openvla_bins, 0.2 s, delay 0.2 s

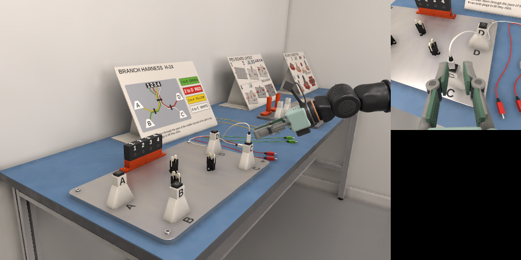R 184 6 900, -86 36 36, 28 -26 93, 22. Base. Camera 383, 2 -96 -29

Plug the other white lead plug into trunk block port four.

122 123 156 101 156 89 66 128 128 128
